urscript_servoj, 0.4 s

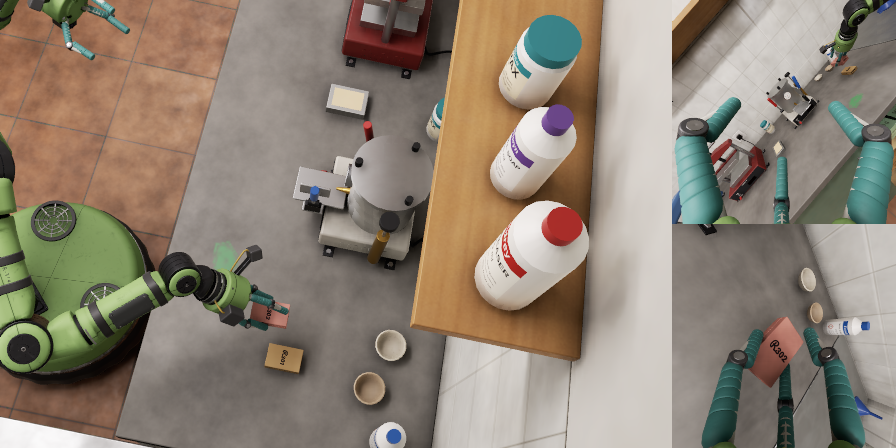R joints -39 55 37 111 -151 59 -40, 388 -617 153, 53 -49 -69, 51 -46 73, 54. L joints 14 12 -16 140 -117 66 -32, 395 -39 372, 36 -93 -7, -91 -33 -26, 102. Torso joints 869. Camera 174 -919 1608, 27 25 -93, 82 -56 9
servoj([-0.6800, 0.9620, 0.6460, 1.9349, -2.6382, 1.0300, -0.7011]) # right
rq_move(120) # right
servoj([0.2523, 0.2136, -0.2838, 2.4472, -2.0504, 1.1523, -0.5561]) # left
rq_move(0) # left
set_torso([0.869])

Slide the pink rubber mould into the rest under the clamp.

servoj([-0.2343, 1.0660, 0.1063, 2.0868, -2.8262, 1.3580, -0.3708]) # right
rq_move(142) # right
servoj([0.2522, 0.2142, -0.2830, 2.4467, -2.0488, 1.1519, -0.5570]) # left
